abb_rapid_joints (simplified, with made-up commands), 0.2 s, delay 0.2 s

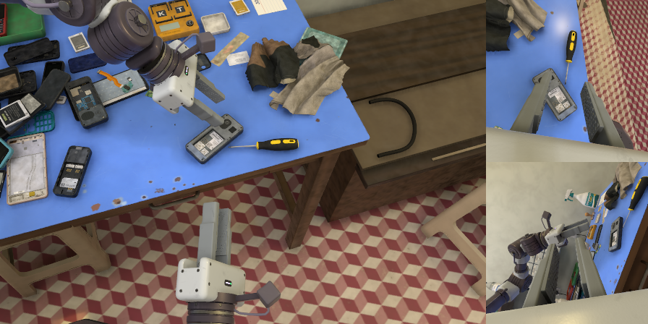R joints 18 11 -42 98 -26 3 -95, 470 179 163, 33 94 12, 49 -7 -87, 25. L joints 30 73 -35 110 -52 -17 -90, 529 379 112, 58 -21 -79, -32 -95 2, 44. Torso joints 698. Camera 413 -76 752, 17 46 -87, 95 -30 2
T_ROB_R: MoveAbsJ [17.6,10.7,-42.5,98.0,-25.9,3.5,-95.1], v10, fine, tool0;
T_ROB_R: g_MoveTo 24.7;
T_ROB_L: MoveAbsJ [30.4,73.4,-34.9,110.4,-52.1,-17.4,-89.7], v10, fine, tool0;
T_ROB_L: g_MoveTo 43.7;
Set_torso [697.8];

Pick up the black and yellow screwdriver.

T_ROB_R: MoveAbsJ [13.6,-3.0,-42.0,86.8,-18.7,-5.0,-86.4], v300, fine, tool0;
T_ROB_L: MoveAbsJ [48.3,52.5,-41.8,88.8,-68.3,-27.2,-92.2], v500, fine, tool0;
